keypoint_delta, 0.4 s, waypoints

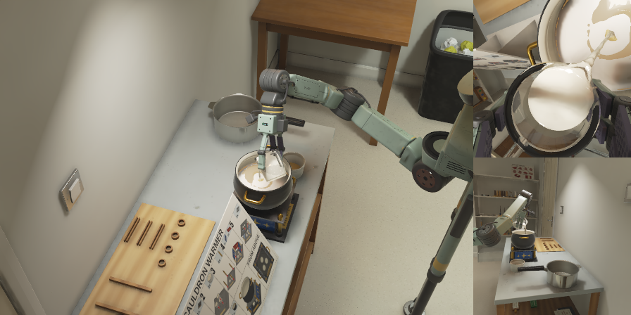R 89 1226 1157, -7 81 -58, 51 52 68, 78. Base. Camera 1506, 0 72 69, 100 1 0

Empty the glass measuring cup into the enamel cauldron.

R489517521522476487514469449 B500500500
